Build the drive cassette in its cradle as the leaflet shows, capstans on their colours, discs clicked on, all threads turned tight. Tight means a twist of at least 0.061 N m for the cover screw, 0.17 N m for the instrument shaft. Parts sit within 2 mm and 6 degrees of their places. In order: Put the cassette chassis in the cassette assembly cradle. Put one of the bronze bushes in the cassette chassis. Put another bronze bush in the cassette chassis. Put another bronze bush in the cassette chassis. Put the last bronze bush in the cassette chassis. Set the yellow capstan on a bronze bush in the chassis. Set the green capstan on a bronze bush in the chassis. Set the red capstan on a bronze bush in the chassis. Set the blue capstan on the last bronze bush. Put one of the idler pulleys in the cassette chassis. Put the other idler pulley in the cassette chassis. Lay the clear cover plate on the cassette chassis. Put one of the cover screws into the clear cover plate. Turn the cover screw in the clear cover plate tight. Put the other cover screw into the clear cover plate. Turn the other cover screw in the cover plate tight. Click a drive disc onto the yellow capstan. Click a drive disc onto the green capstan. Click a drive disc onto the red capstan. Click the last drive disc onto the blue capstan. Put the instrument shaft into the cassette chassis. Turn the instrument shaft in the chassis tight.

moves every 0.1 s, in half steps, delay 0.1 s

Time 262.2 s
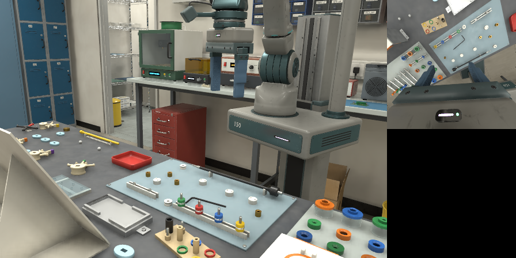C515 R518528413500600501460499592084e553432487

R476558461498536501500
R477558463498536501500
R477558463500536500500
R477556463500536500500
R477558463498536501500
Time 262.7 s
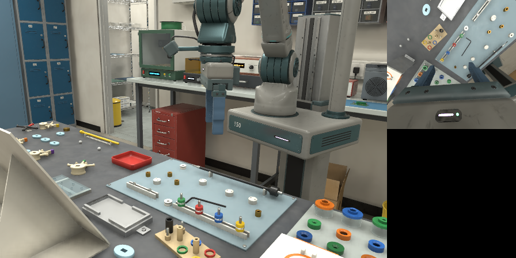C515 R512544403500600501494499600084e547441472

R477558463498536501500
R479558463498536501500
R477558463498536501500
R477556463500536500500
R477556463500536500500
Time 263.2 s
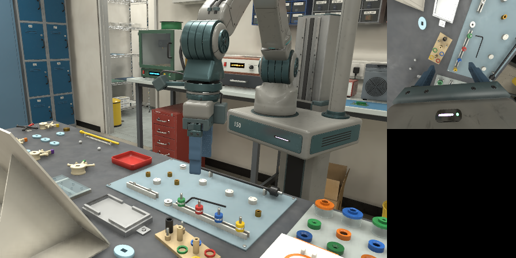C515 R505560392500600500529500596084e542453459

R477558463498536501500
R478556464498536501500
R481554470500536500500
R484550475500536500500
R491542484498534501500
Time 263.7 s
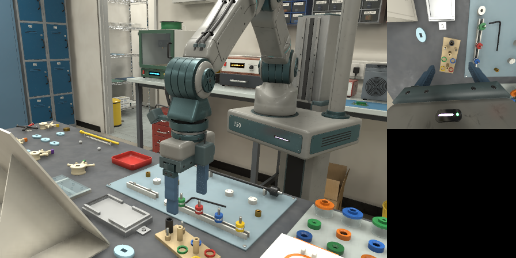C515 R500576383500600501560499580084e539469447

R497534495498532501500
R500524500498524501500
R498516501500516500500
R500508500500508500500
hold
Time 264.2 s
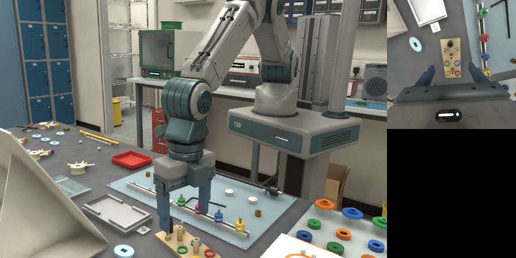C515 R498583382500600500577500564084e539475443

hold
hold
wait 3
R500516500
R500536500
R500548500
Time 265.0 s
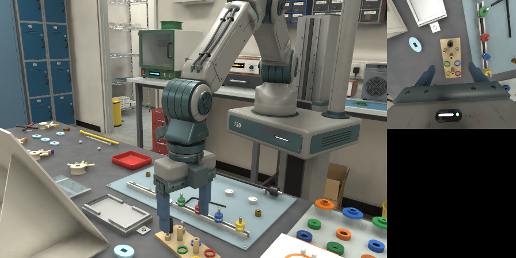C515 R499584382500600500577500564084e539476442

R500548500
R501544502
R501538502
R500522500
hold
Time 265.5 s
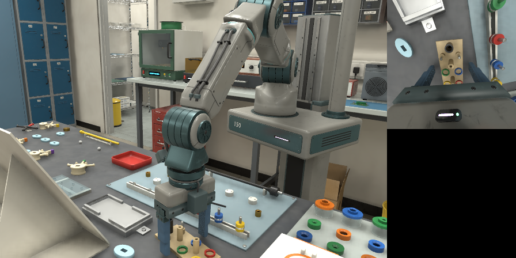C515 R499597382500600500577500564084e538484439

hold
hold
hold
R500500500500500500460
R500500500500500500460
R500500500500500500460
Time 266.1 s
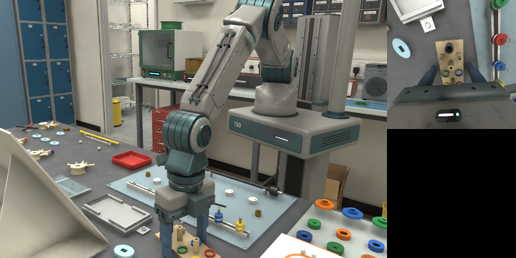C515 R499597382500600500577500564061e538484439

R500498500500500500490
R500488500500500500490
R500472500500500500490
R489456509500498500500
R469444522500496500500
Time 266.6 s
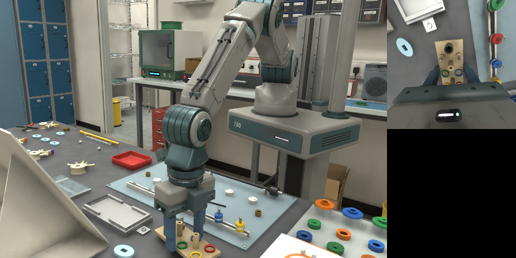C515 R499593382500600500577500564057e538483440

R445452538500492500500
R426472548500490500500
R419486552500488500500
R416490554500488500500
R417488556500488500500
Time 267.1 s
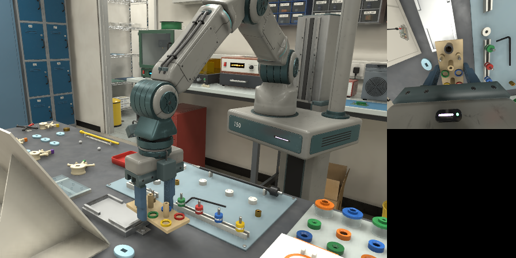C515 R481585393500600500570500571057e530476447

R417490556500488500500
R421496551500488500500
R426508548500490500500
R446520535500492500500
R476530518
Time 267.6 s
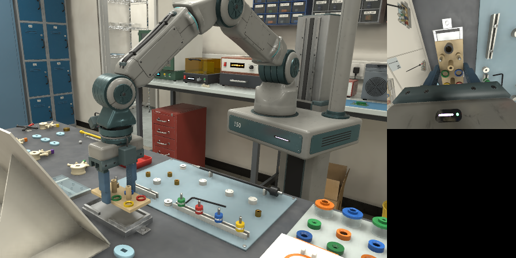C515 R460585407500600500563500578057e517478456

R495526503
hold
hold
hold
hold
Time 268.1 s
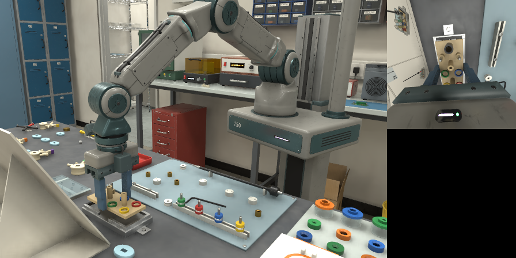C515 R458589408500600500562500579057e514481456

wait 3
R500500500
R500504500
R500506500
R500508500
R500510500
R500512500
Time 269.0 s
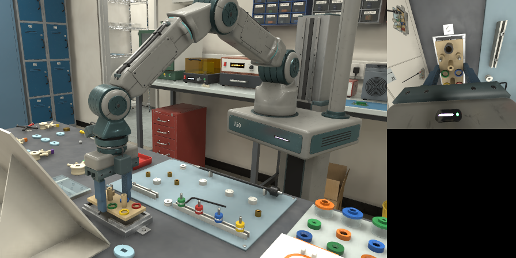C515 R458590408500600500562500579057e514482456

R500510500
R500510500
R500510500
R500510500
R500506500
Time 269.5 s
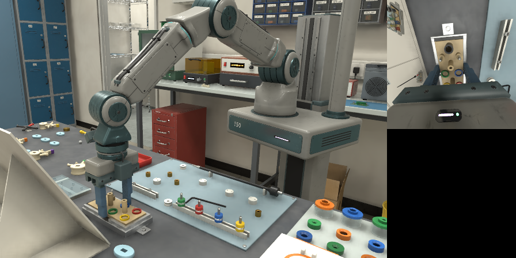C515 R458594408500600500562500579057e513484455

hold
hold
R500500500
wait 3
R500500500500500500513
hold
hold
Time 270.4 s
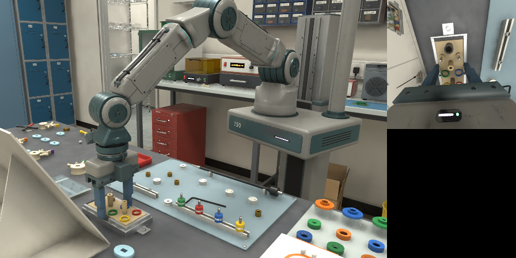C515 R458594408500600500562500579070e513484455

hold
R500492500
R500476500
R504460507500496500500
R515454519500484500500
R524462530500472500500
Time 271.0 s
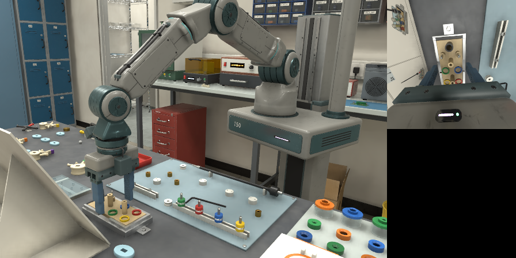C515 R459589409500600500561500579070e514481456

R528480537500466500500
R532496540500464500500
R532502540500464500500
R532502540502464499500
R530502541502462499500
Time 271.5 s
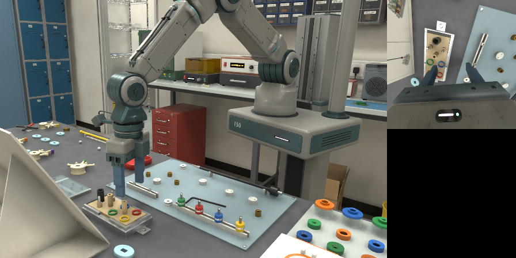C515 R466584418500600499534501594070e517468463

R531500538500462500500
R530500541500464500500
R532500540502464499500
R530502541502464499500
R532502540500464500500
